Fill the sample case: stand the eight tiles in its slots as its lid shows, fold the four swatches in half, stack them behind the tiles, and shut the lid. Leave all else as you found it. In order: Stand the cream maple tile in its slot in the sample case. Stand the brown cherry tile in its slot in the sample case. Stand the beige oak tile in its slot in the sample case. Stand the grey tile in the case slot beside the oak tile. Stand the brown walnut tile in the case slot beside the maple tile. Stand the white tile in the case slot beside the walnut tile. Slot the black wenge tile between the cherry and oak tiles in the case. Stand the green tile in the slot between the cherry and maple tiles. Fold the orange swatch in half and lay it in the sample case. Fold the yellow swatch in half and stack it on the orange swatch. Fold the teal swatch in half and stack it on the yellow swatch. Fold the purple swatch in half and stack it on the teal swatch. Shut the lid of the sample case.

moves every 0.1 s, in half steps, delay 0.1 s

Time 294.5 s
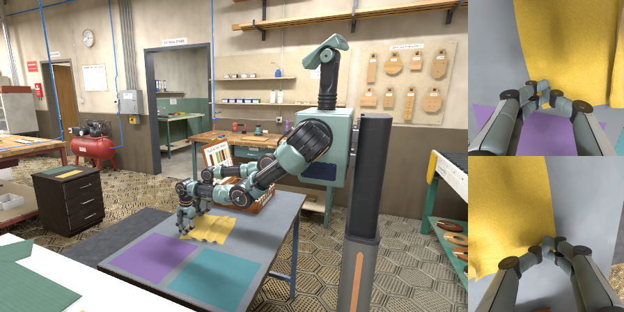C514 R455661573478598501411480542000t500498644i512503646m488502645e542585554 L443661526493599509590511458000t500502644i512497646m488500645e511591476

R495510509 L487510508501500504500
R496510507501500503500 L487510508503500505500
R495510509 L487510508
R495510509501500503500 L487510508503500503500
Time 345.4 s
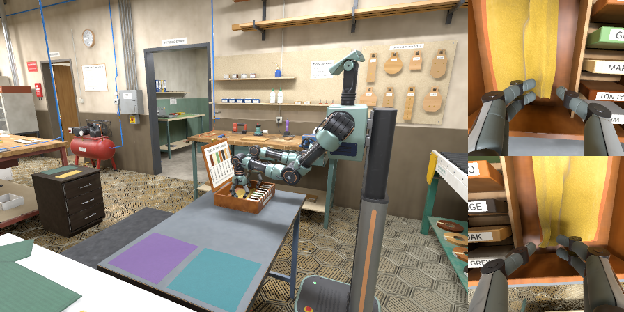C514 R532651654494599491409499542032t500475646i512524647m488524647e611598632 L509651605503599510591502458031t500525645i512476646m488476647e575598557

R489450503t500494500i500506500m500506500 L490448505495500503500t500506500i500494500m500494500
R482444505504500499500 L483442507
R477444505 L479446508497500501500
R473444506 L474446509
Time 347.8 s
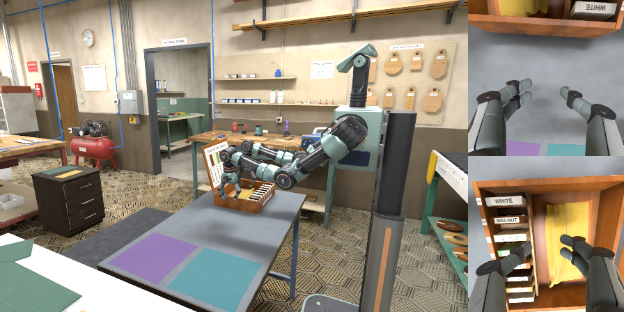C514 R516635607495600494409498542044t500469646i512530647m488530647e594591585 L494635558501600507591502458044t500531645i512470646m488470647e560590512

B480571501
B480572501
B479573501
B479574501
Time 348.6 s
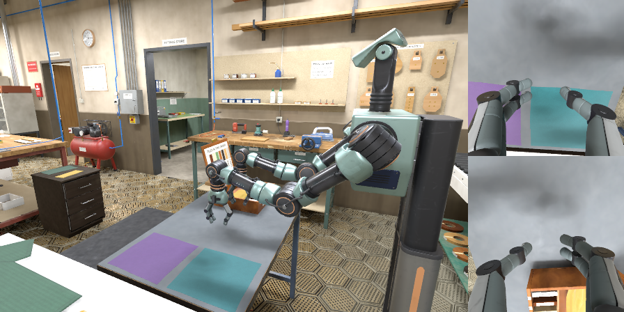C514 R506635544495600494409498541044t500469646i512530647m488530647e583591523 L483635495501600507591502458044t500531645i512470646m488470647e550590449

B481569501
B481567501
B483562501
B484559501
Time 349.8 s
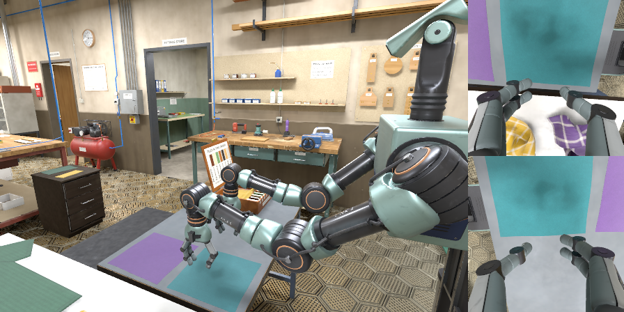C514 R495635480495600494409498541044t500469646i512530647m488530647e573591460 L473635431501600507591502459044t500531645i512470646m488470647e540590386

B498508501
hold
hold
hold
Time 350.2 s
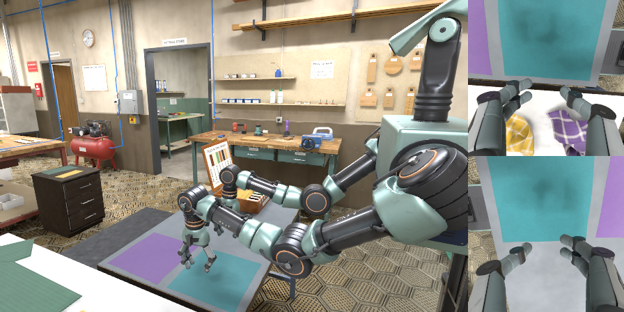C514 R495635478495600494409498541044t500469646i512530647m488530647e573591458 L473635429501600507591502459044t500531645i512470646m488470647e539590384

hold
hold
hold
hold
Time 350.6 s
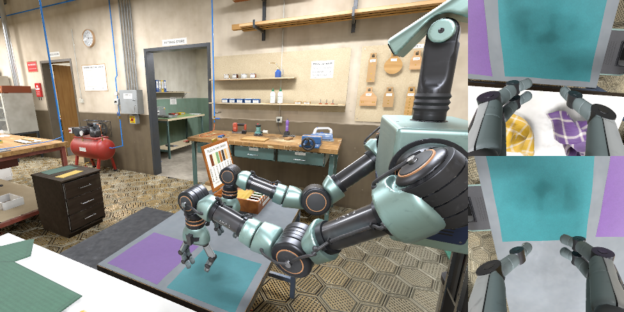C514 R495635478495600494409498541044t500469646i512530647m488530647e573591458 L473635429501600507591502459044t500531645i512470646m488470647e539590384

hold
R501516503 L501516503
R503534505503500499500 L501534504497500501500
R502546507 L500546506
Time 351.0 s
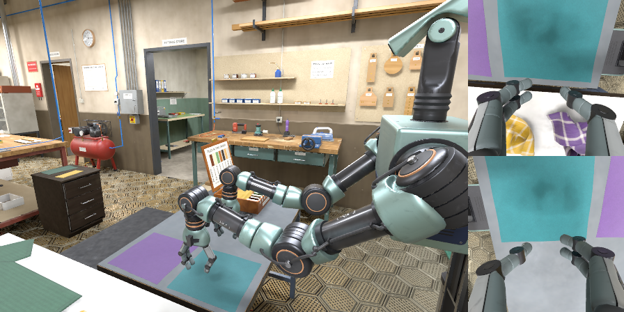C514 R495638479495600495409498541044t500469646i512530647m488530647e573591458 L473638430501600506591502459044t500531645i512470646m488470647e539590384

R500546506503502499500 L499546508
R502546507 L500546506497502501500
R503544505502500501500 L500542506
R503542505503500499500 L502540507
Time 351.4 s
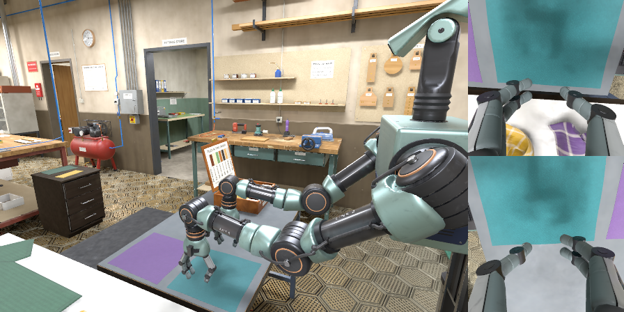C514 R495648480496600496409498541044t500469646i512530647m488530647e574591460 L472648431501600505591501458044t500531645i512470646m488470647e538589385

R501540504 L503540505499500502500
R501534504503502499500 L501536503497500501500
R501530503504502499500 L501532503497500501500
R502526501 L502524501497500501500
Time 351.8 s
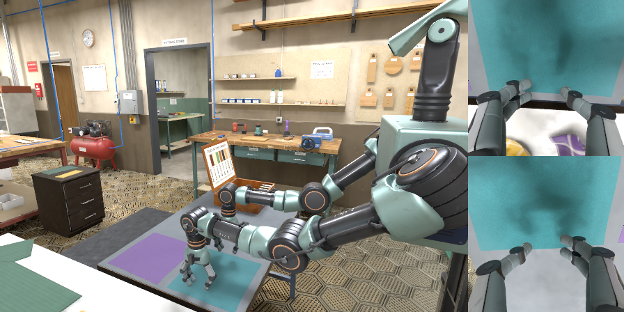C514 R494656482498600498409499542044t500469646i512530647m488530647e573590461 L472656433500600503591501458044t500531645i512470646m488470647e537587385

R503522499503500499500 L503522499497502501500
R503514499 L502514501
R503512499 L503512499499500502500
R503510499502500501500 L503510497499500502500
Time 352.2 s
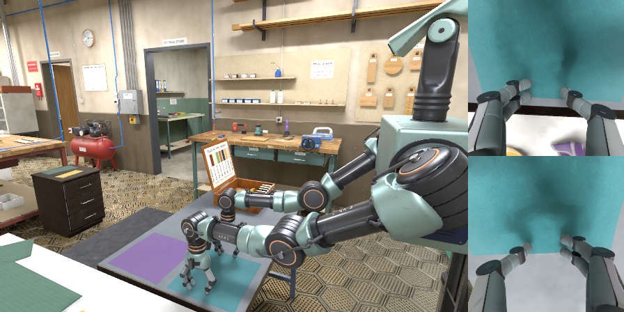C514 R494660481498600499409499542044t500469646i512530647m488530647e572589461 L472660433499600502591501458044t500531645i512470646m488470647e536586386

R503508499 L503508499
R503506497 L503506499
R503508499 L503508497
R503508499 L503508499
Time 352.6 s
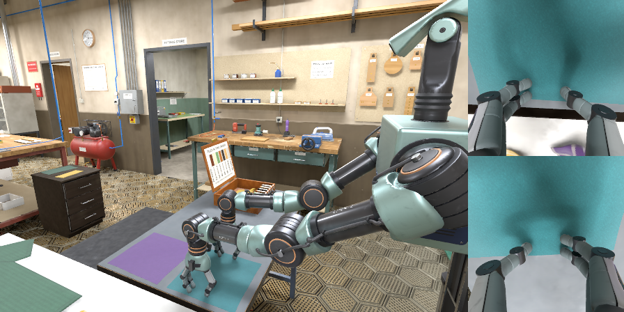C514 R494661482498600500409498542043t500469645i512530647m488530647e571588462 L472661433499600501590502457044t500531645i512470646m488470647e535585386

L503508499
hold
hold
Rt500508500i500491500m500492500 Lt500492500i500508500m500508500
Rt500511500i500488500m500488500 Lt500489500i500512500m500512500
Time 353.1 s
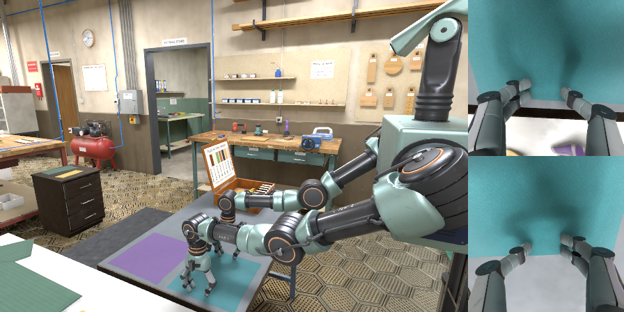C514 R494661482498600500409499542043t500469645i512529647m488529647e571588462 L472661433499600501590501457043t500531645i512472646m488470647e534584386

Rt500506500i500488500m500488500 Lt500495500i500512500m500512500
Rt500499500i500487500m500488500 Lt500502500i500512500m500513500
Rt500508498i500495498m500496499 Lt500495499i500501500m500502499
Rt500517495i500491496m500493497 Lt500487497i500504498m500506497
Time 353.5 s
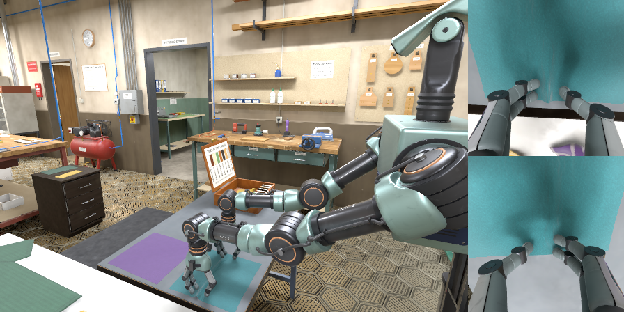C514 R494661482498600500409499542030t500470646i512518647m488516647e571587462 L472661433499600501590501457031t500531646i512485647m488481647e534584386

Rt500524493i500489495m500491496 Lt500479494i500507496m500510496
Lt500478494i500510496m500511496
Rt500512497i500492498m500493498
Rt500506499i500493499m500494499 Lt500490497i500506498m500506498
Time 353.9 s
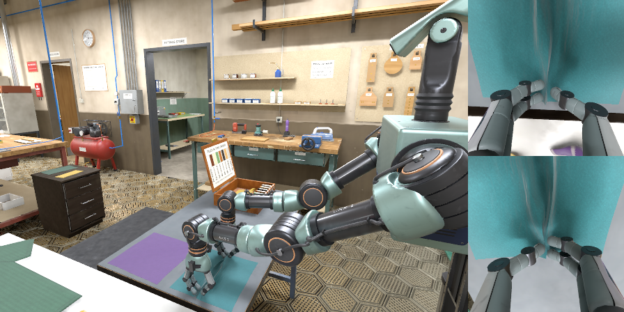C514 R494662482498600500409499542000t500492640i512509643m488508643e571588462 L471662433499600501590501457002t500510640i512492643m488491642e534584386

Rt500505499m500495499 Lt500494499i500505499m500505500
Rt500506499i500493499m500495499 Li500506499m500505500
Rt500507498i500493498m500494498 Lt500495499
R505504497 Lt500494498i500507499m500506499
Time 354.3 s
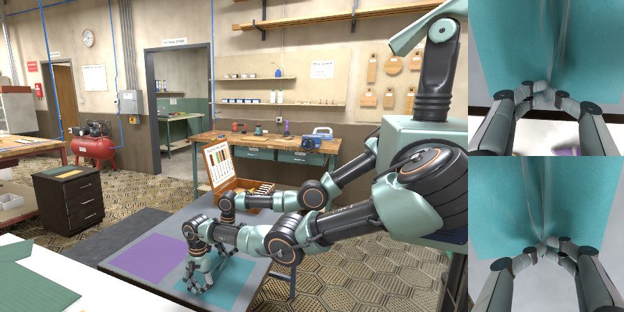C514 R494662482498600500409498542000t500493642i512507644m488506644e571588462 L471662433499600502590502457000t500508641i512494644m488493643e535585386

Ri500492498
Rt500506498i500494498m500495498 Lt500493497i500507498m500506498
Rt500504499i500495499m500496499 Lt500493497m500506498
Rt500503499i500496499m500497499 Lt500495498i500506498m500504499
Rt500501500i500497500m500498500 Lt500496499i500504499m500503500
L505502497498500499500
Rt500505499i500495499m500495499 Lt500495499i500505499
Rt500506498i500494498 Lt500494498i500506498m500504498
Rm500494498
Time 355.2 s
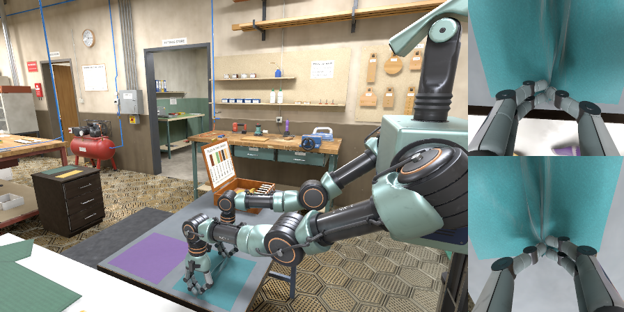C514 R494661482498600500409498542000t500492643i512507645m488506645e571588462 L472662433499600501590502457000t500508643i512494644m488494644e535584386

R507504498t500506498i500493498 L505502497m500505498
R507502498 L505500497
hold
R505500497t500507497m500493497 L505498497
Ri500493497 L505496497
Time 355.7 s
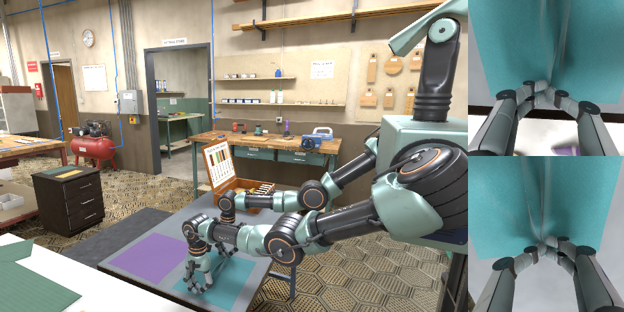C514 R494661482498600500409498542000t500492643i512506645m488506645e571588461 L472662433499600501591502458000t500508643i512494644m488494644e535585386

R505498497 L503496497i500507498
L503494497
R505498497 Lt500494498
R504496499 Lt500493497m500505498
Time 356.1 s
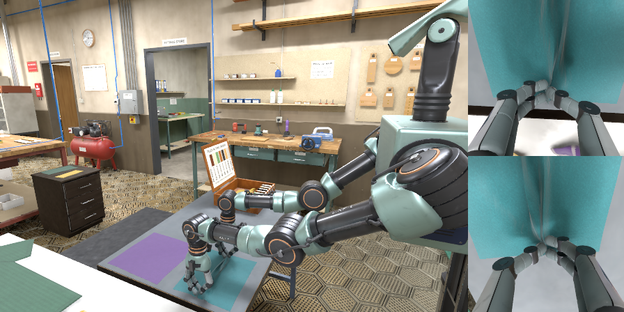C514 R494661481498600500409498542000t500492643i512506645m488506645e571589461 L472661433499600501590501457000t500508643i512495645m488495644e536585386

hold
Ri500493497 Li500507497m500506498
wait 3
Lt500492497
hold
R504496499
hold
hold
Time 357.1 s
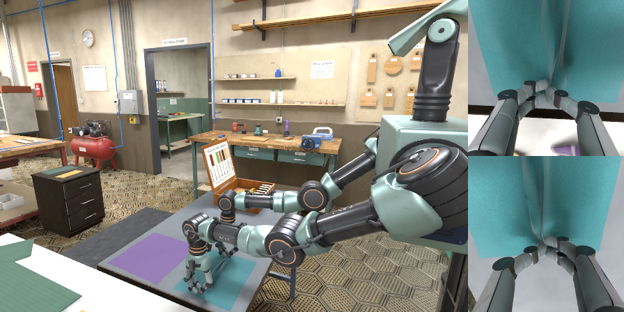C514 R494661481498600500409499542000t500492643i512506645m488506645e572589461 L472661433499600501590501457000t500508643i512495645m488495645e536585386

hold
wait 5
R503488499 L501484496502500501500
R501476498501500503500 L499474496
R501468496501500504500i500493497 L499470496503500503500
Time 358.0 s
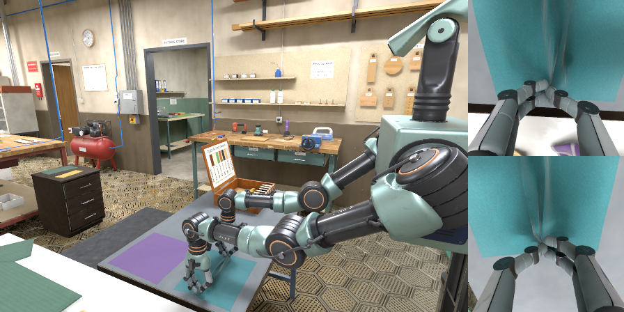C514 R494659481498600500409498542000t500494643i512505645m488502644e572590461 L472659433499600502591502458000t500508643i512495645m488495645e537587385

R501468496t500506497 L499468496
R501470496499500504500m500497499 L501470496503500503500
R499470497501500504500 L499468496
R499472497501500504500 L499470496503500503500i500507497
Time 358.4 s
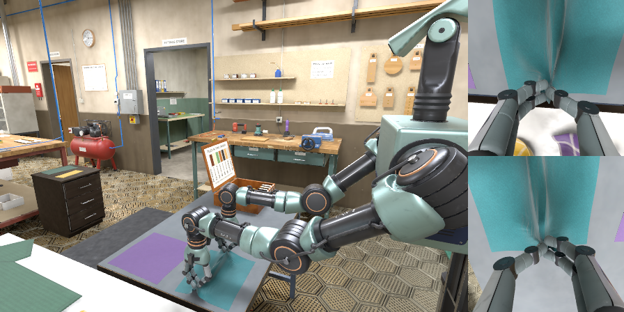C514 R494653481495600500410495542000t500494643i512505645m488502644e574592459 L471653432497600504591505458000t500508643i512495645m488495645e539589385

R497470497 L497470497
R499470496499500502500 L499472497503502503500
R499472497499500504500 L497470497
R501482498 L501482496
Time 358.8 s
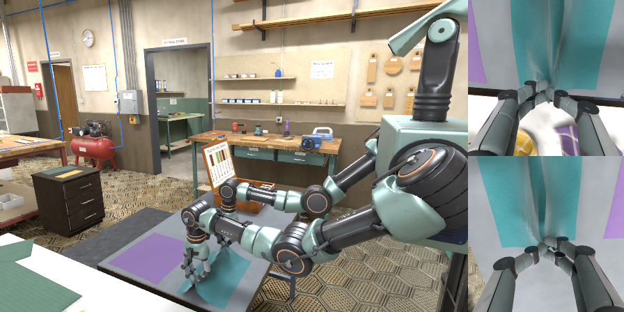C514 R493647480493600500410493542000t500494643i512505645m488502644e574592458 L470647432495600506590507457000t500508643i512496645m488495645e540591384

L501490498i500507497
hold
hold
hold
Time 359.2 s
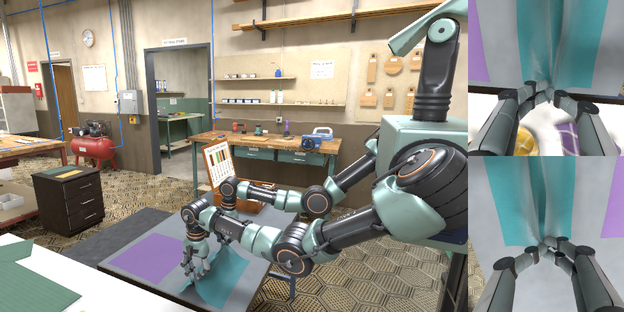C514 R493646480492600499410493542000t500494643i512505645m488502644e574592458 L470646432495600506590507457000t500508643i512496645m488495645e540590384

hold
R503486499501500503500 L501486498502500501500
R501474498 L499476497503500503500
R499468497501500504500 L497470495
R497468497 L499470496503500503500
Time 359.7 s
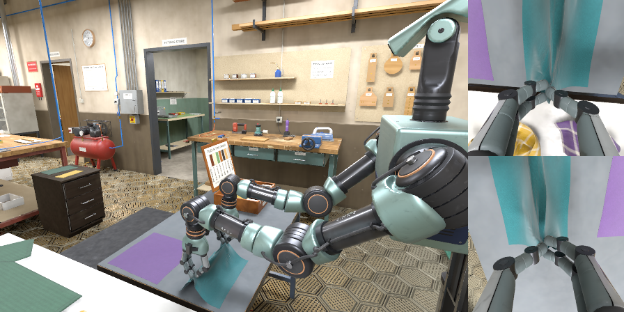C514 R492643480490600500410491542000t500494643i512505645m488502644e574592457 L469643431494600507590509457000t500508643i512496645m488495645e540591384

R497472497501500504500 L497470497
R496470499 L497470497504500501500
R498470499499498504500 L497470497
R498468499 L499470497503500503500
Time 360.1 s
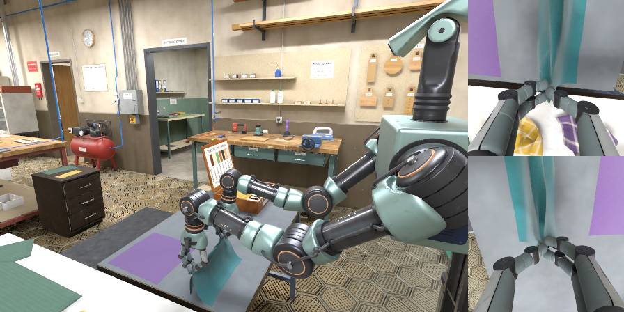C514 R491637480488599500410489542000t500494643i512505645m488502644e574592457 L468637431493599510590511458000t500508643i512496645m488495645e540591384

R501470498501500504500 L498470499
R498470499 L498470499501500503500
R500472500501500504500 L498468499503500503500
R497470501 L498468499
